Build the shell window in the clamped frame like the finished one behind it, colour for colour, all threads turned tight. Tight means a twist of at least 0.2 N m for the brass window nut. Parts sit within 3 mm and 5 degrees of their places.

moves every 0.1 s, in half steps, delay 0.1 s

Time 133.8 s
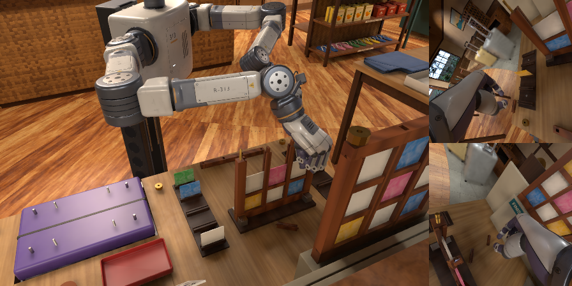C537 R553619384500600500579500439003t515534624i516559625m507543574r490540566l479539559e451574390 L561634466522596517415511552003t515466624i516440625m507456574r490460566l479461559e555577549

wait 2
R502514491497486500500t500494500i499506500
R505530485495470503500
R505540478493460505500
R507540480495460503500
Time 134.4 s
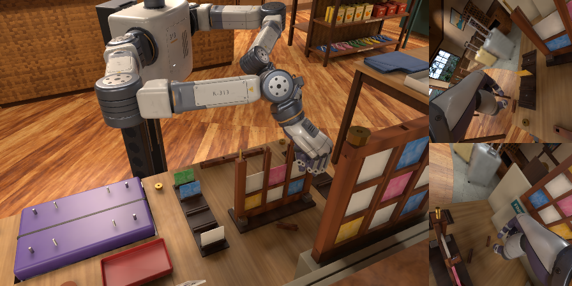C537 R554622382498600498586500449010t515529624i515564625m507543574r490540566l479539559e450576389 L561634466522596517415511552003t515466624i516440625m507456574r490460566l479461559e555577549

R506540481493460502500i500501500
R504540483493460502500
R506538481492460501500
R504540480492460501500
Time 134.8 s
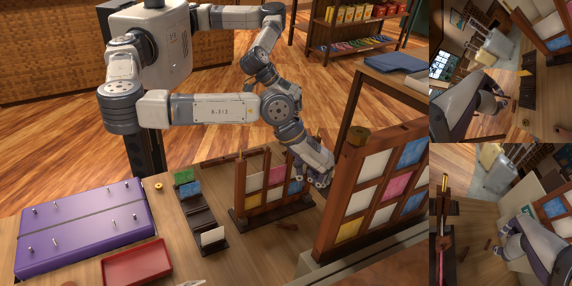C537 R555630378498600493597501475011t515528624i515565625m507543574r490540566l479539559e450580389 L561634466522596517415511552003t515466624i516440625m507456574r490460566l479461559e555577549

R506540481492460501500
R506542481492460501500
R506540484493460499500e511514502
R504540483493460499500e516518503
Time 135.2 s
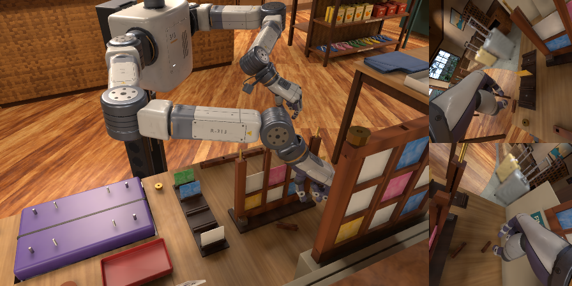C537 R556638374500599487600500501011t515528624i515565625m507543574r490540566l479539559e452584390 L561634466522596517415511552003t515466624i516440625m507456574r490460566l479461559e555577549

R504540483493460499500
R503542484491460498500
R502542486493460496500
R500544487493460496500
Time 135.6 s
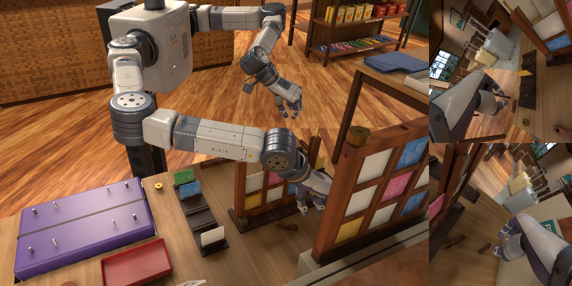C537 R557646371505598483596500528011t515528624i515565625m507543574r490540566l479539559e455589391 L561634466522596517415511552003t515466624i516440625m507456574r490460566l479461559e555578549

R499544489493460496500
R498544493493458496500
R492538503493458496500
R484534513493460496500
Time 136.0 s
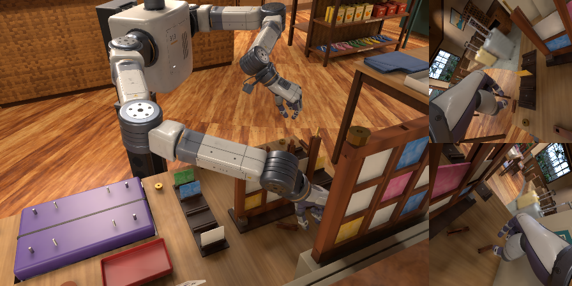C537 R557654369512597481585500553011t515528624i515565625m507543574r490540566l479539559e458596392 L561634466522596517415511552003t515466624i516440625m507456574r490460566l479461559e555578549

R478528523494460495500e489514501
R477526527494460495500e490510499
R477524530494460495500
R478526531495460493500
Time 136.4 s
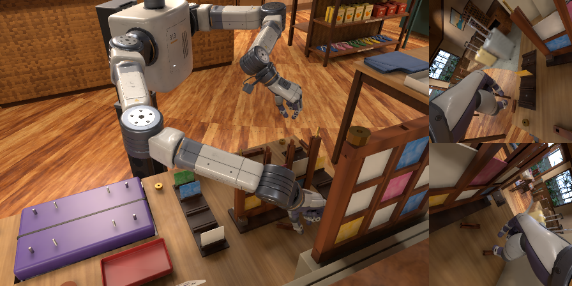C537 R554660373521596481568500573011t515528624i515565625m507543574r490540566l479539559e456598392 L561634466522596517415511552003t515466624i516440625m507456574r490460566l479461559e555577549

R478526531497460495500
R478526531497460495500
R477524530497460495500
R477524530498460493500
